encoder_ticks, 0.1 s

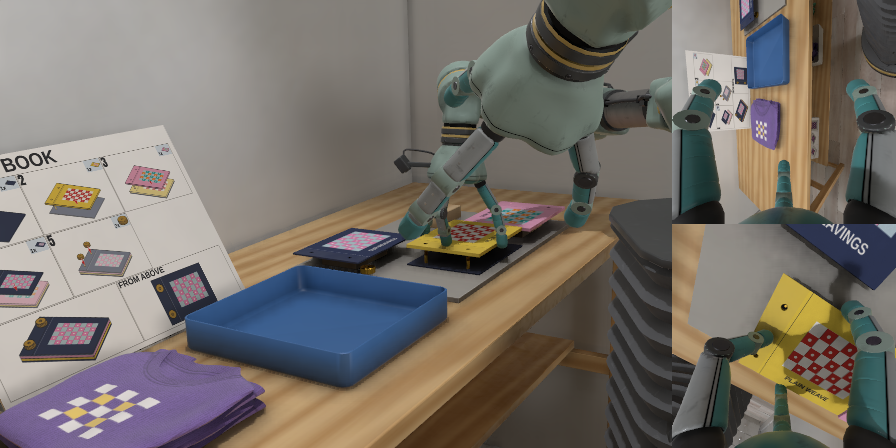R joints 62 70 -52 117 -131 117 -59, 419 -357 56, 8 13 -99, -44 -88 -16, 104, tips 0 -23 146, 70 35 148, -70 35 148. L joints 139 -9 112 116 19 134 34, 405 289 283, 33 -66 -68, -91 -2 -41, 142, tips 0 82 147, 71 -41 147, -71 -41 147. Torso joints 256. Base. Camera 441 946 411, 13 -96 -24, -99 -12 -5
2751,2842,1451,3377,562,3377,1381,104,0,-23,146,70,35,148,-70,35,148,3633,1950,3317,3366,2269,3569,2430,142,0,82,147,71,-41,147,-71,-41,147,256,0,0,2048

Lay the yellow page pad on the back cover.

2739,2843,1451,3379,560,3365,1388,89,0,-22,147,48,31,152,-48,31,153,3633,1950,3317,3366,2269,3569,2430,142,0,82,147,71,-41,147,-71,-41,147,256,0,0,2048
